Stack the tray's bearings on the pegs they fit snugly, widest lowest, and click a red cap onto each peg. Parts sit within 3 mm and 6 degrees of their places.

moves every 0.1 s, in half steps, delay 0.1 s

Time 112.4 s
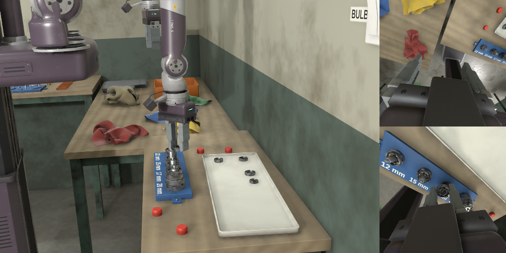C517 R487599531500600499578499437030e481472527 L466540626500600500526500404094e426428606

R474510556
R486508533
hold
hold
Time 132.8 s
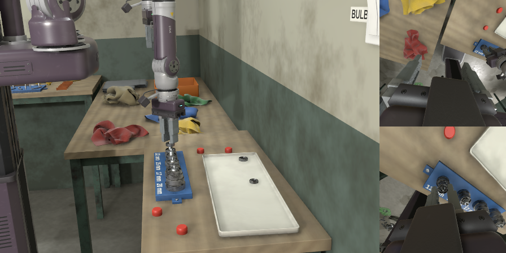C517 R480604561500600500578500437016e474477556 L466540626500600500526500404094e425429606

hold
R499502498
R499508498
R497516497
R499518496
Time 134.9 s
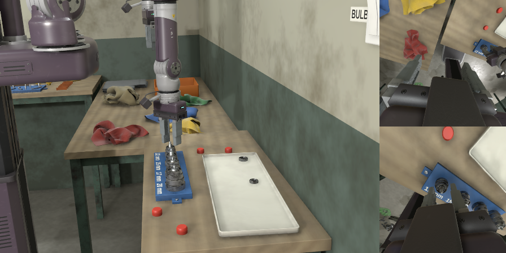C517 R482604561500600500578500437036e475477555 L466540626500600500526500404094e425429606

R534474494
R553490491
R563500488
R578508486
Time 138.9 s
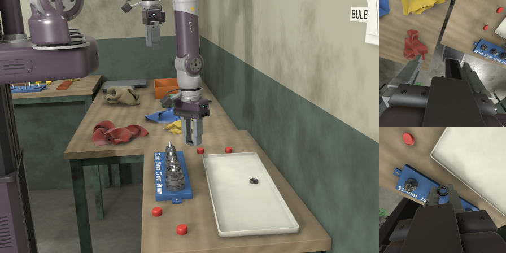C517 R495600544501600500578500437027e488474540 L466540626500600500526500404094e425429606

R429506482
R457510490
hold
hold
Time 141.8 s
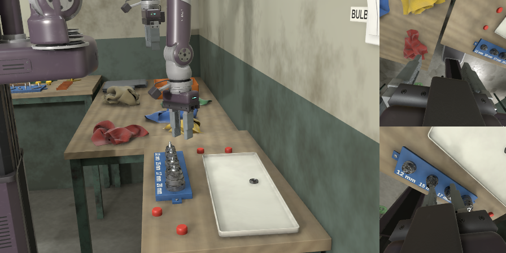C517 R493593535500600500578500437034e487466533 L466540626500600500526500404094e426429606

R590530449
R589536450
R589540450
R586544450
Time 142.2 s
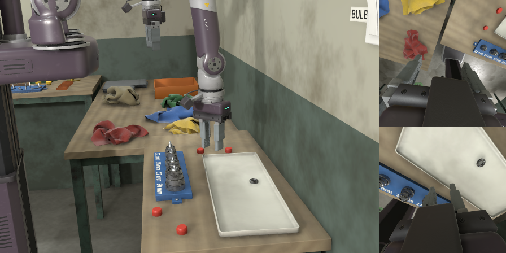C517 R514599524499600500578501437034e496474520 L466540626500600500526500404094e425429606

R586546453
R579542456
R562534465
R540520476
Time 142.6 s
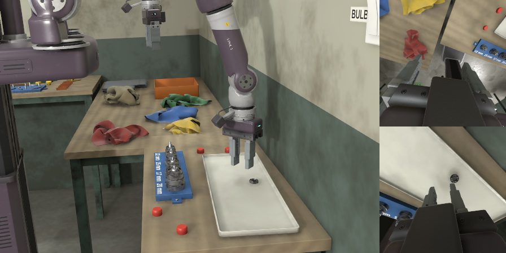C517 R532609514499600501578501437034e501489511 L466540626500600500526500404094e425429606

R515508490
R503500497
hold
hold
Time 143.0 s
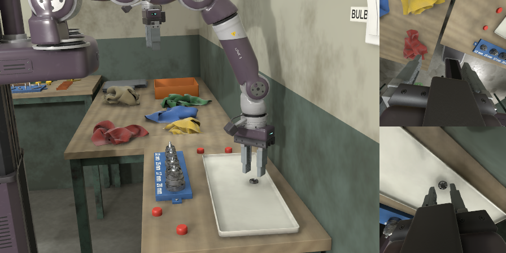C517 R538612511500600500578500437034e502495509 L466540626500600500526500404094e425429606

hold
R497516500
R497530500
R497526500
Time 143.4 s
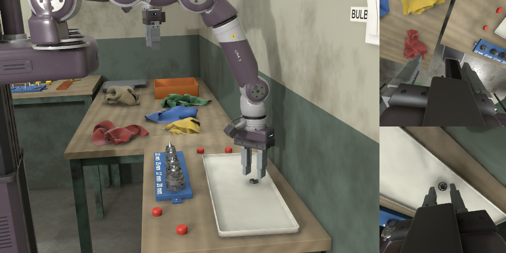C517 R537615511500600500578500437034e502496509 L466540626500600500526500404094e425429606

R500516500
R500508500
R497502500
hold
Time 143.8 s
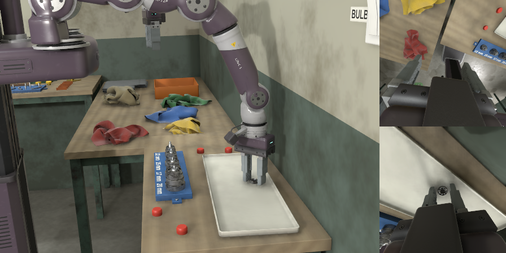C517 R538618511500600500578500437034e502501509 L466540626500600500526500404094e425429606

hold
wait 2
R497498500500500500477
hold
hold
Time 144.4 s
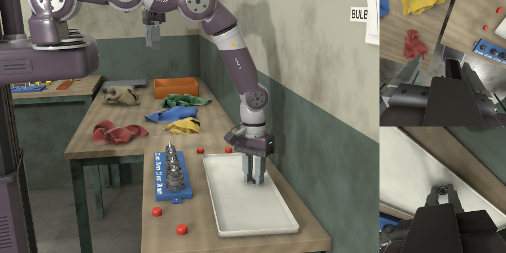C517 R538618511500600500578500437023e502501509 L466540626500600500526500404094e425429606

hold
R495488504
R486468512
R467458526
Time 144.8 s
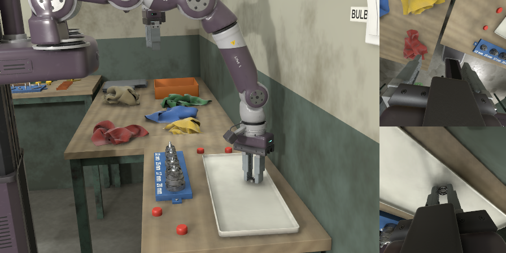C517 R537616512500600500578500437022e502500509 L466540626500600500526500404094e425429606

R444458545
R429464558
R426470564
R426474564
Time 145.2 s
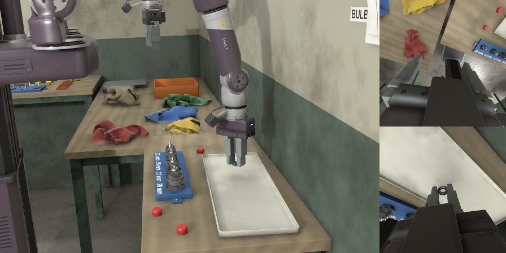C517 R525608522501600500577499437022e500487516 L466540626500600500526500404094e425429606

R423476564
R423480564e477468565 Le501502502
R421482565
R421486565
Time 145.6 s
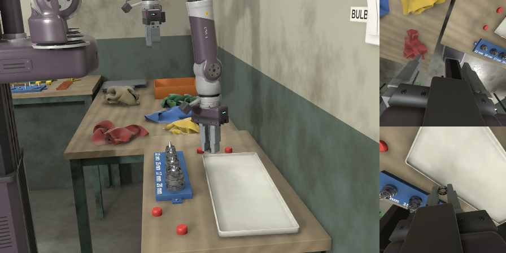C517 R508603537500600500577499437022e494478530 L466540626500600500526500404094e425429606

R421488565
R423492566
R423496566e437498562 Le501498502
R430500560e432504550 Le501498502
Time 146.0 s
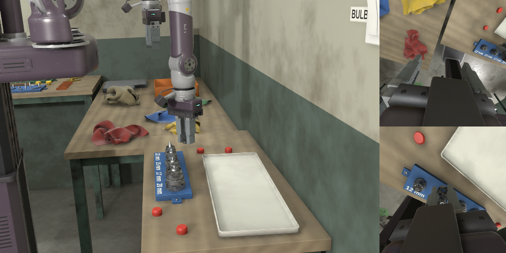C517 R491601551500600500578500437022e485475545 L466540626500600500526500404094e425429606

R444502551e443506538 Le501498502
R463502534e461506525 Le503496500
R486502515e482502510
R498500504e494500502
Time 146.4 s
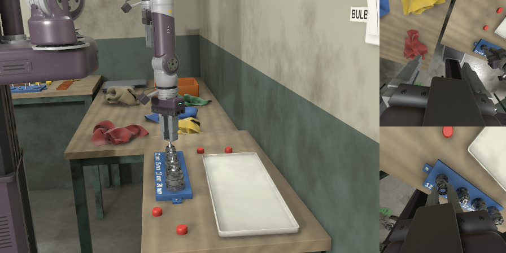C517 R480602560500600500578500437022e473475554 L466540626500600500526500404094e426428606

Re496500498
hold
R499504498e513504515 Le500502500
R499516498e513516515
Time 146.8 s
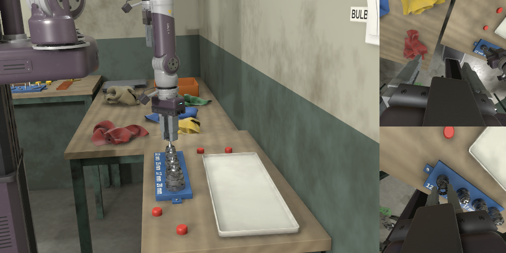C517 R480602561500600500578500437022e473476554 L466540626500600500526500404094e426428607

R499524498e507524508
R499520498
R499518498
R499520498
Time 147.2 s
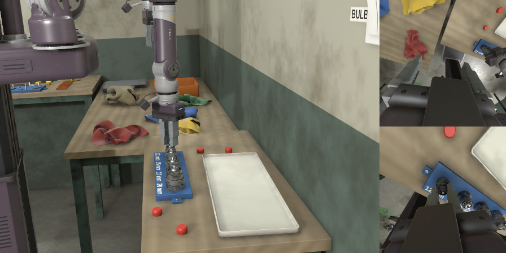C517 R480606561500600500578500437022e475480556 L466540626500600500526500404094e426429606

R499522498
hold
R499510498
R499502498
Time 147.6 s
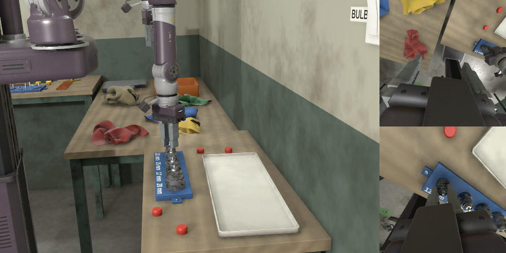C517 R480608561500600500578500437022e475481556 L466540626500600500526500404094e426429606

R499500498
hold
hold
R499498498500500500510
hold
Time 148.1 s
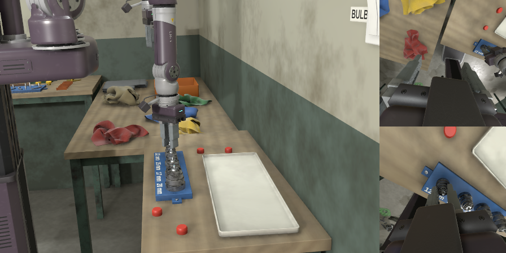C517 R480608561500600500578500437022e475481556 L466540626500600500526500404094e426429606

hold
hold
R499496498
R505476503
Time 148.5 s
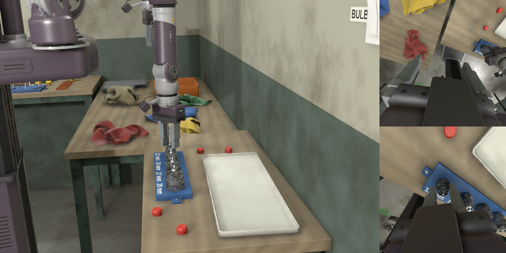C517 R480608561500600500578500437032e475481556 L466540626500600500526500404094e426429606

R514454507
R515448508
R530470519
R557506536
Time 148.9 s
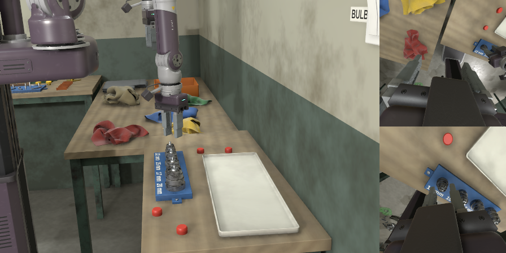C517 R484599563500600500578500437032e474474555 L466540626500600500526500404094e426429606

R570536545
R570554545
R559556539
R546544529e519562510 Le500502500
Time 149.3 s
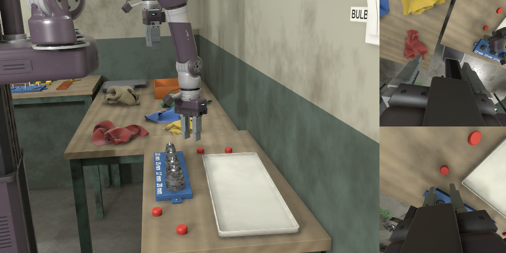C517 R499608573499600499578500437032e478484555 L466540626500600500526500404094e426429606

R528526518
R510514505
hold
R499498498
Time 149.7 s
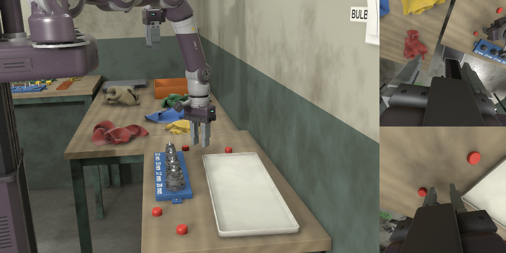C517 R504613577500600500578500437032e481493556 L466540626500600500526500404094e425429606

hold
Le493512495
R476498512
R444498533
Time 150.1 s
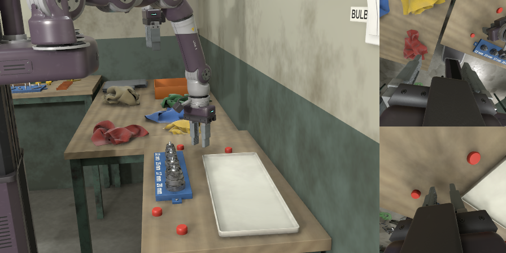C517 R503613577500600500578500437032e481493556 L466541626500600500526500404094e425429606

R430498541
R436498536
R457498524
hold
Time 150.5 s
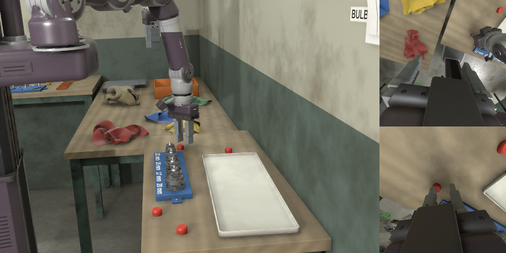C517 R490613585500600500578499437032e473492563 L466540626500600500526500404094e424430605

R497500500
hold
hold
R494500500
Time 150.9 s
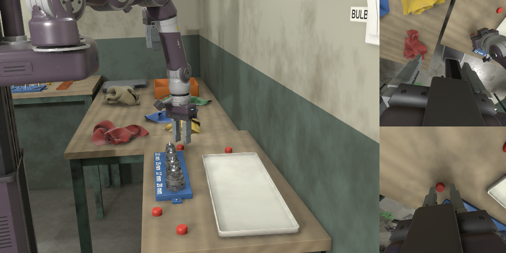C517 R489613586500600500578500437032e471492565 L466540626500600500526500404094e424430605

R489502502
R490508503
R494518500
R497520497
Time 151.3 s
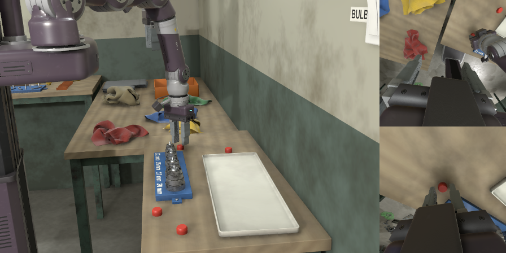C517 R488615587500600500578500437032e470493565 L466540626500600500526500404094e424430606

R499518498
R499512498
hold
hold
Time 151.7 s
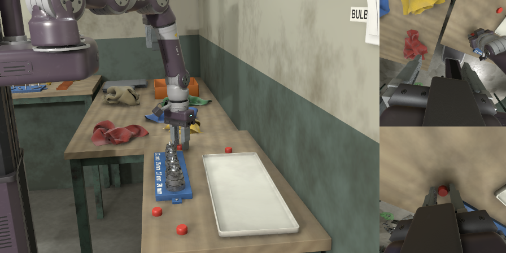C517 R488619587500600500578500437032e470497565 L466540626500600500526500404094e424430605

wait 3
R500498497
hold
hold
R499498498500500500479
hold
hold
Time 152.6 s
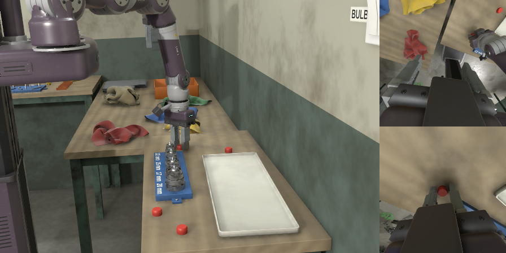C517 R488618587500600500578500437023e471497565 L466540626500600500526500404094e424430606

hold
hold
R499482496
R498458494
R494442484
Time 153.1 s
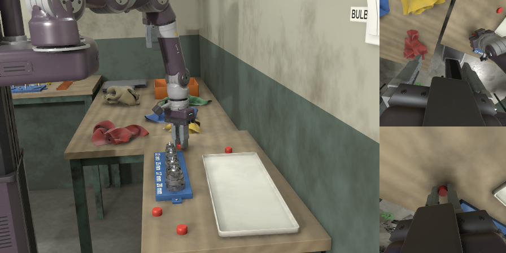C517 R488616587500600500578500437023e471495565 L466540626500600500526500404094e424430606

R490438469
R486444456
R483456443
R482470433
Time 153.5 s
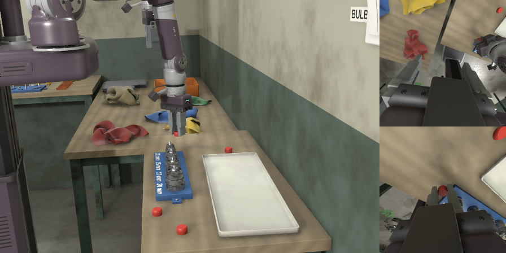C517 R486603580500600500578500437023e471481563 L466540626500600500526500404094e424430606

R481480429
R482492436
R487502451
R488508458
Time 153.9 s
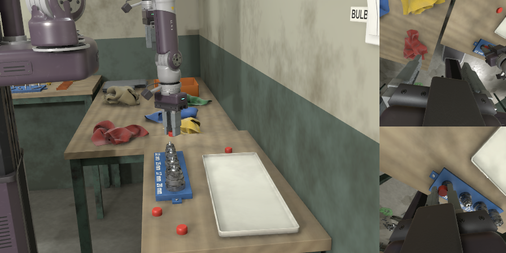C517 R482600566500600500578500437023e473474558 L466540626500600500526500404094e424430606

R490506469
Re490502482
R497498497
hold
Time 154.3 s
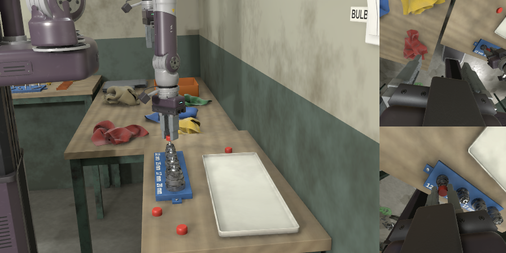C517 R481601561500600500578500437023e475475556 L466540626500600500526500404094e424430606

R497500497
R499502498
R499508498
R499512498
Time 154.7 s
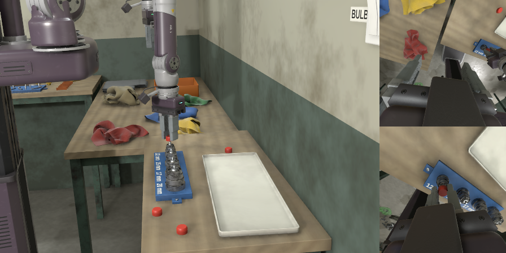C517 R480602561500600500578500437023e475475557 L466540626500600500526500404094e424430606

R499512498
R499508498
hold
hold
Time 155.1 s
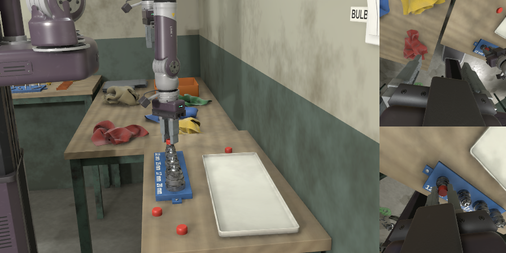C517 R481604561500600500578500437023e476478557 L466540626500600500526500404094e424430606

R499510498
R499518498
hold
R499516498
R499516498500500500500
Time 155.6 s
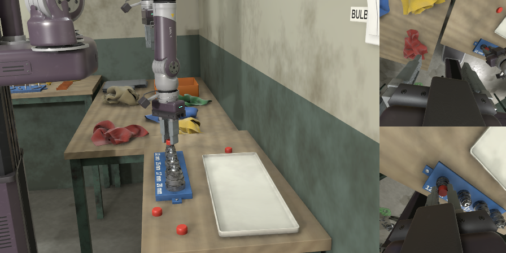C517 R480605561500600500578500437023e476478557 L465540626500600500526500404094e424430606

hold
hold
R499506498
R499498498
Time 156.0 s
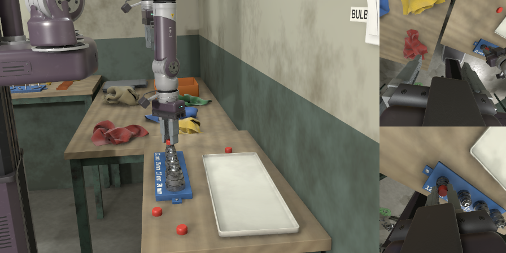C517 R480605561500600500577500437023e476478557 L466540626500600500526500404094e424430606

R499496498
hold
hold
hold
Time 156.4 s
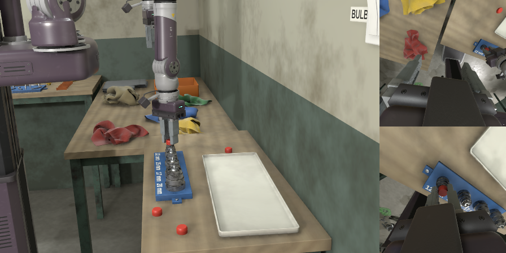C517 R480605561500600500577500437023e476478557 L466540626500600500526500404094e424430606

R499496498500500500510
R499496498500500500509
R499492498
R506472500
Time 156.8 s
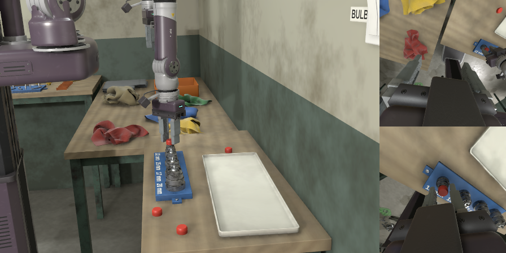C517 R481604561500600500577500437033e476478557 L466540626500600500526500404094e424430606

R515448503
R528446505
R556470516
R580496523
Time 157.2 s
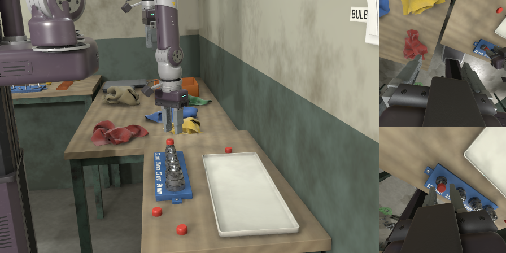C517 R484596562500600500577500437032e475469554 L466540626500600500526500404094e424430606

R590514525
R590526525
R587534525
R582538525
